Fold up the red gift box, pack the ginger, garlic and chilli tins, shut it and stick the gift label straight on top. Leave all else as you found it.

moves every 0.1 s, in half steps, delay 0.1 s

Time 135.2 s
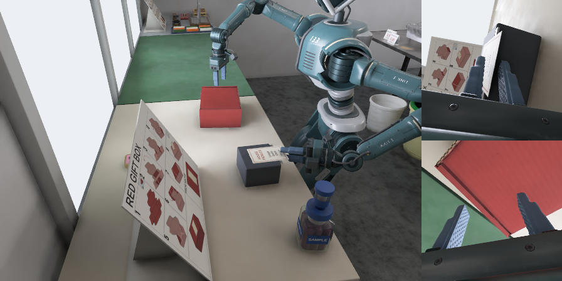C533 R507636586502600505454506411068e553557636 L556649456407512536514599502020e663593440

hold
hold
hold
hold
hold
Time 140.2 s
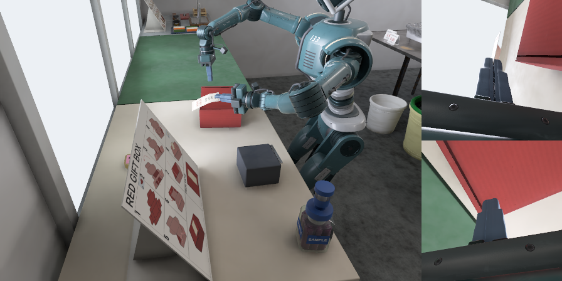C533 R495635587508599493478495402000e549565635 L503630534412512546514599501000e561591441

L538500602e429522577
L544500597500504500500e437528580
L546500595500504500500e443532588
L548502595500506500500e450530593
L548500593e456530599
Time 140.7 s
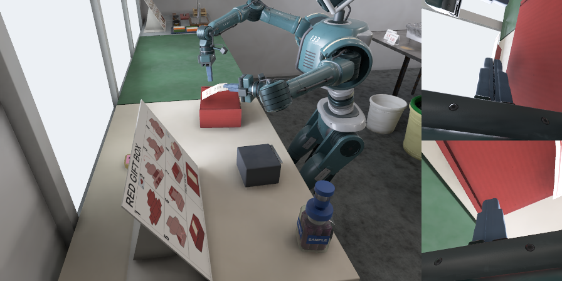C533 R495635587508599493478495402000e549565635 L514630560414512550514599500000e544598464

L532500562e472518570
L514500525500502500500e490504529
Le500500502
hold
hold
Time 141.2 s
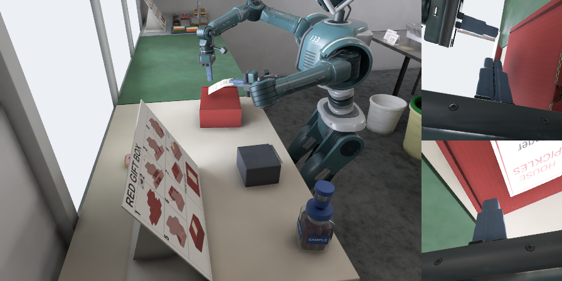C533 R495634587508599493478495402000e549565635 L518630568415512551514599500000e540601473

R502508462 L488514501
R503516422 L480528501500498500500
R504524406 L490538499
R503528424 L508538500
R501532454 L516540501
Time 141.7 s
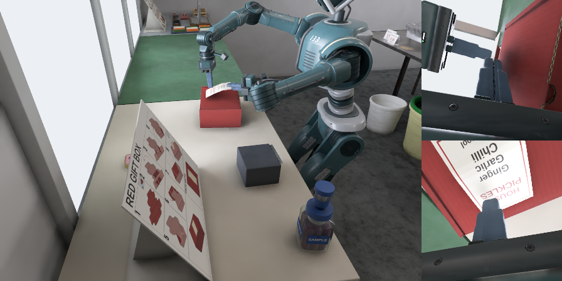C533 R496639571509599494478496402000e545568623 L517637568414512550514599500000e541605473

R501534482 L514538501e503524510
R500534498 L508526500e500512508
R500530502 L504510500498500500512
R500520500 L500500500
hold
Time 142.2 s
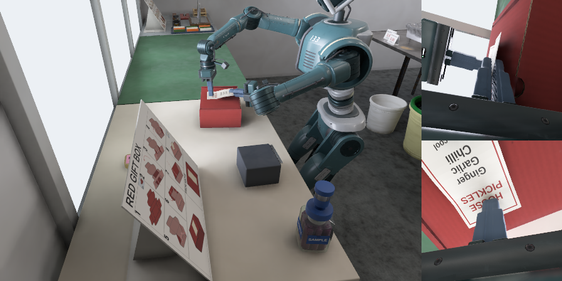C533 R496645568508599493478495403000e544572621 L519642568414512550514599500012e541608475

hold
L500500498
L516496493
L533492490
L552494501
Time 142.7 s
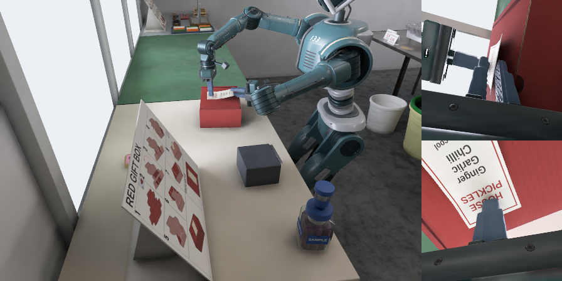C533 R496645568508599493478495403000e544572621 L523641567414512550514599500012e542609474

L561502516e498530538
L547526521e501538542
L525546514e506538528
L496548504e507524510
R502512500 L482534501e502506500
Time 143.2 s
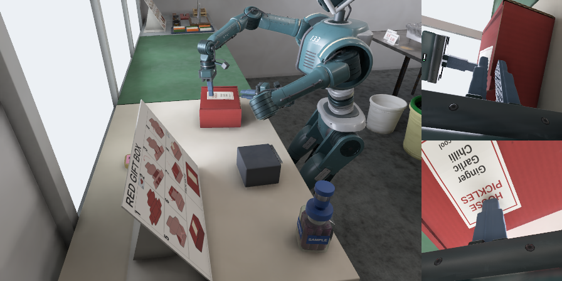C533 R496645568508599494478495403000e544572621 L532648570414512550514599500012e543617481

R518512501 L482518499
R538512500 L490510499
R554512501
R558512500
R558512500
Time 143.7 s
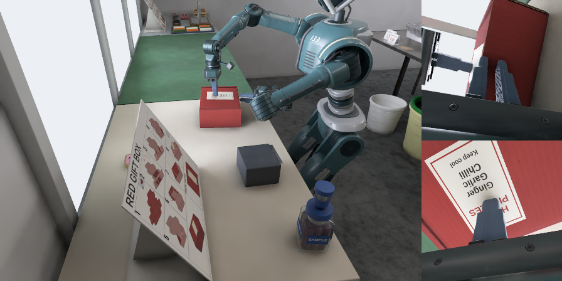C533 R504645568506600493478495403000e546568626 L531650570414511550513599500013e543618481

R558512498500500494500
R558512500
R558512500
R556510501e509484513
R554508501
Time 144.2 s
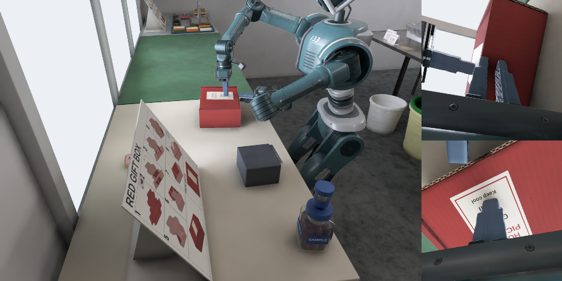C533 R516646568506600493478495403000e548563631 L531650570414512550513599500012e543618481

R536494500
R514482501
R498480500
R498490500
hold
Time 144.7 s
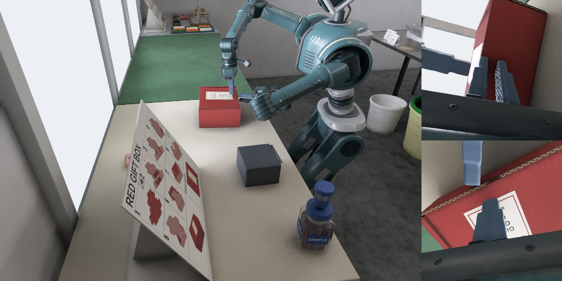C533 R520643568508599493478495403000e550561632 L530650570414512550514599500012e543617481

hold
R503466518500500500510 L513490513493506488500
R507438542500500500516 L528480526487512477508
R512440571 L528470526482516473500
R516462593500500500521 L517464515480514471515
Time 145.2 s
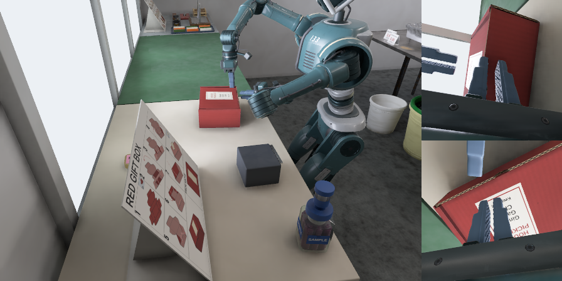C533 R522634576508599493478495403015e554556640 L534646574420527554526596490020e541612481

R516472603 L504460504480512471500
R516474605500500498514 L504458496480512471506
R518476605e559496577 L503458482478510473500e496412468
R518476603502500500514 L502458470478508473506
R516474605 L499458454476506471500
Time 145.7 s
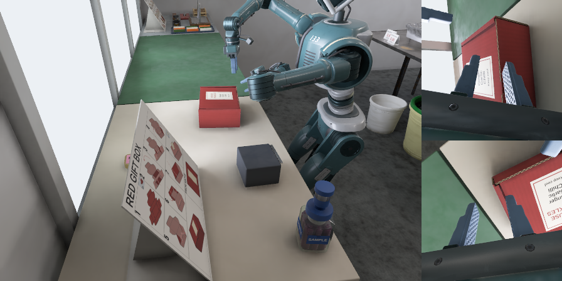C533 R526627603508599493478495403047e570555662 L535635571436555553546583469039e539592475

R516476597 L498460442476504469505
R510486560 L500462436476504471500
R503494522 L500462432476502471506
L498460430476502471500
L498464438478502473500
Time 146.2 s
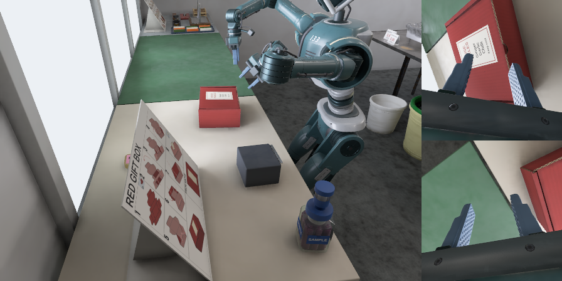C533 R529623617508599493478495402050e578557671 L534625554455580540564560451050e548573458

L500476462487502483500
hold
hold
hold
hold
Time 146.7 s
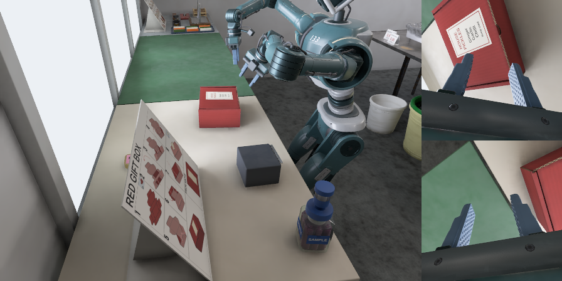C533 R529623617508599493478495402050e578557671 L534622549462585535568552448050e551570455

hold
L502502500
hold
hold
hold
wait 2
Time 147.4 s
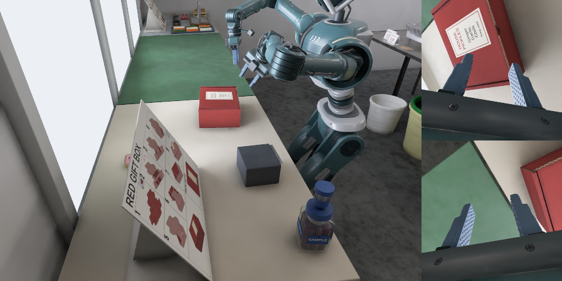C533 R529623617508599493478495402050e578557671 L534622549462585535568552448050e551570455

hold
hold
hold
hold
hold
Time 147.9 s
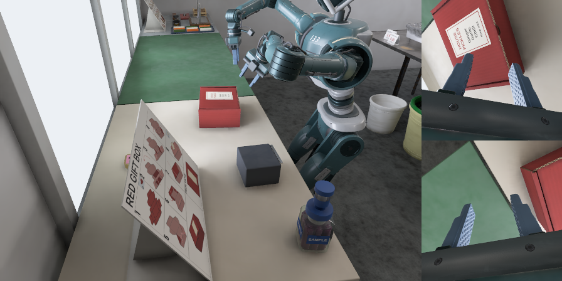C533 R529623617508599493478495402050e578557671 L534622549462585535568552448050e551570455

done
